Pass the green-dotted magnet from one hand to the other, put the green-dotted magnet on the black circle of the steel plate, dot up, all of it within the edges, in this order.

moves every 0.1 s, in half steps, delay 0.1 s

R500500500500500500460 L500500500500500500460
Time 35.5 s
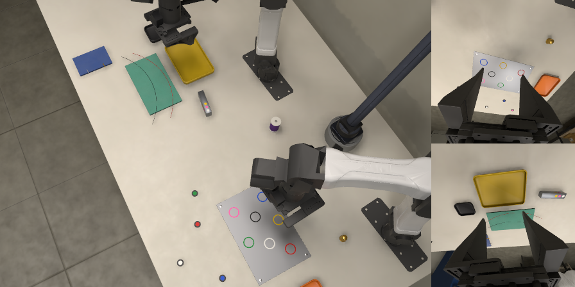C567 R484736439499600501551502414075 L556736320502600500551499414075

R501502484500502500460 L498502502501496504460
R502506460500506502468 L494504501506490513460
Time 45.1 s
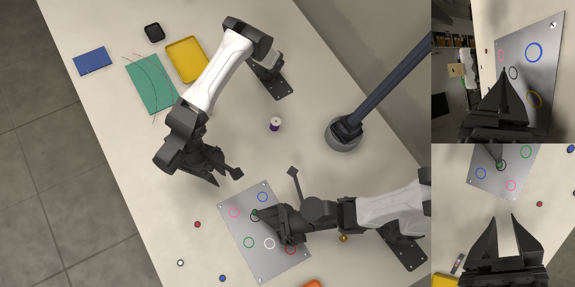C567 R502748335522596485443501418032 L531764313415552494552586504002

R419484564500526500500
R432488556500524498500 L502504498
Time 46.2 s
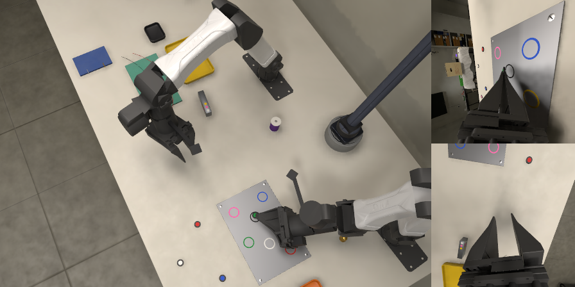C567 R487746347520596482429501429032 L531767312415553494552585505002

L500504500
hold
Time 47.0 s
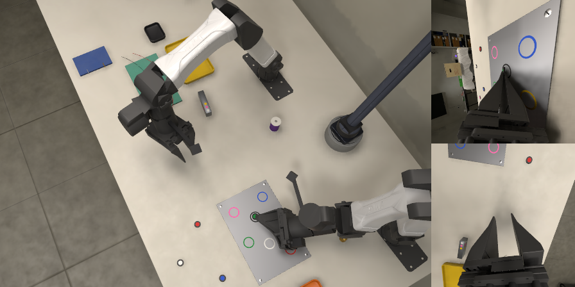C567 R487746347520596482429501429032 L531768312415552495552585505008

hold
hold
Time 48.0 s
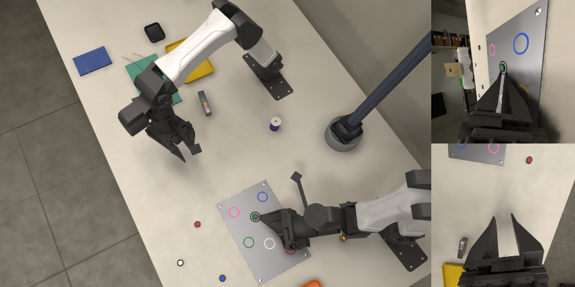C567 R487746347520596482429501429032 L536767312415553495552585505008

L548414504500500500532
L540408502
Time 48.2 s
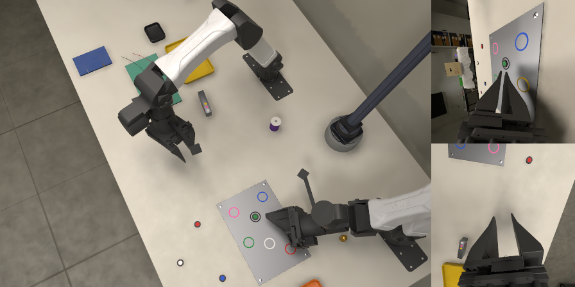C567 R486746347520596482429501429032 L540758313415552495551586504016

L528436501
L516470501
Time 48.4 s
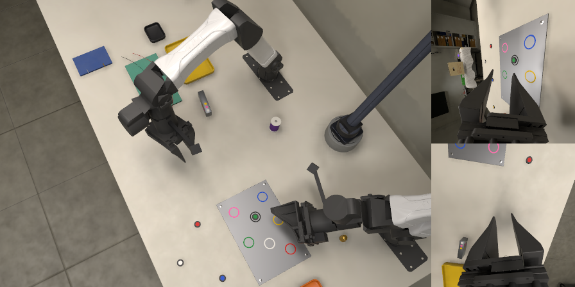C567 R487746347520596482429501429032 L543750313415552495552586504040

hold
L502496500
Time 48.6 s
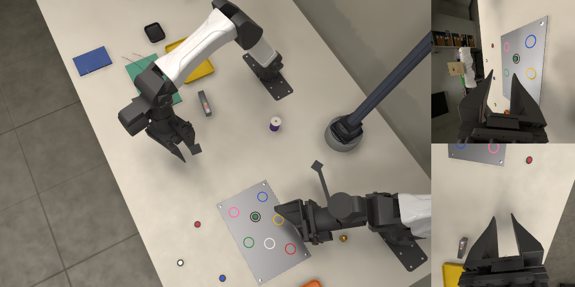C567 R487746347520596482429501429032 L544750313416553495553585504040

hold
hold
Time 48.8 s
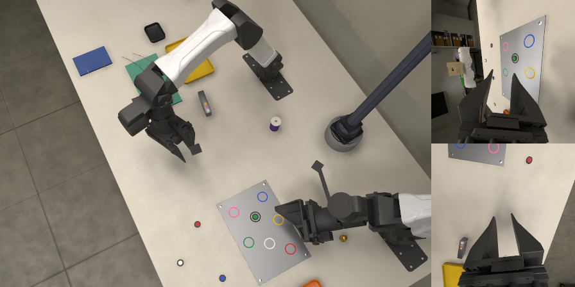C567 R487746347520596482429501429032 L544750313415553495553585504040

hold
hold
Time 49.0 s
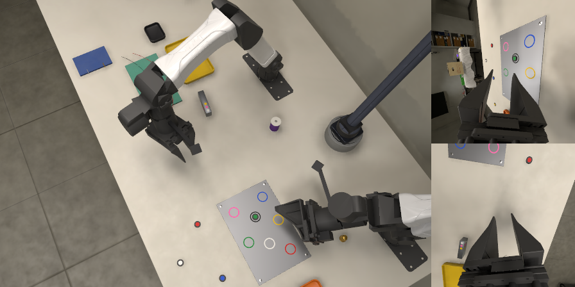C567 R487746347520596482429501429032 L544750313415553495553585504040

hold
hold
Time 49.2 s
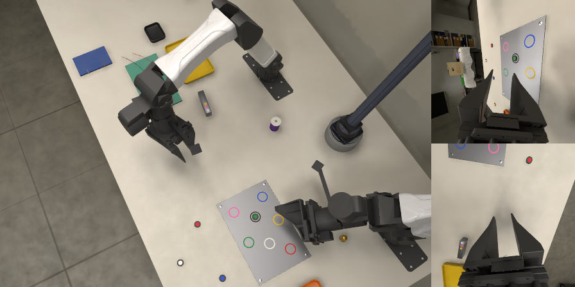C567 R487746347520596482429501429032 L544750313415553495553585504040

hold
hold
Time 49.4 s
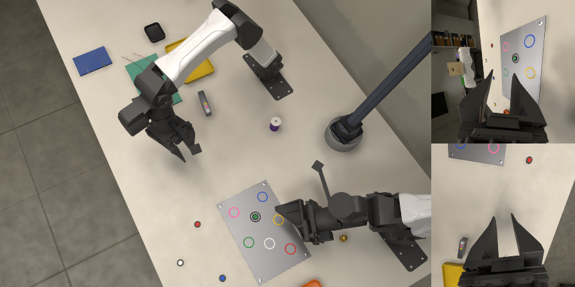C567 R487746347520596482429501429032 L544750313415553495553585504040

hold
hold
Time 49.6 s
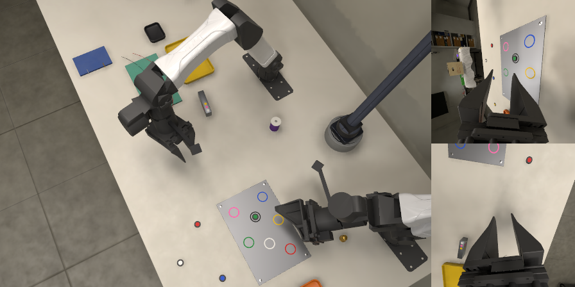C567 R487746347520596482429501429032 L544750313415553495553585504040

done
